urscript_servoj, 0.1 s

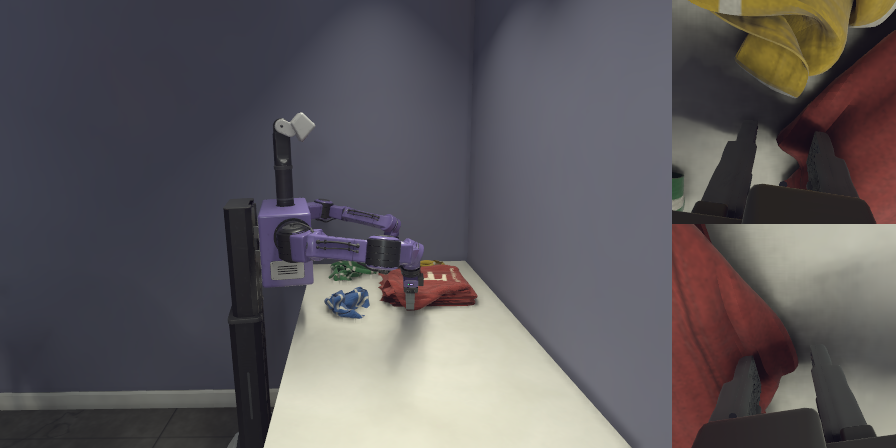R joints 92 41 74 107 -69 -72 98, 476 -83 837, 5 24 -97, -22 -94 -25, 40. L joints 78 64 92 101 -65 -90 73, 506 289 832, 3 -13 -99, 17 -98 13, 40. Torso joints 708. Base. Camera 57 -1548 1456, 11 97 -21, 99 -12 -3
servoj([1.6144, 0.7179, 1.2832, 1.8688, -1.2106, -1.2608, 1.7099]) # right
rq_move(147) # right
servoj([1.3533, 1.1152, 1.5972, 1.7548, -1.1363, -1.5782, 1.2712]) # left
rq_move(148) # left
set_torso([0.708])
set_base([0.000, 0.000, 0.0000])

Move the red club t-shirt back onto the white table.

servoj([1.6036, 0.7073, 1.2727, 1.8626, -1.2319, -1.2449, 1.7132]) # right
rq_move(146) # right
servoj([1.3445, 1.1144, 1.5940, 1.7533, -1.1492, -1.5632, 1.2643]) # left
set_torso([0.704])
set_base([0.000, 0.000, 0.0003])
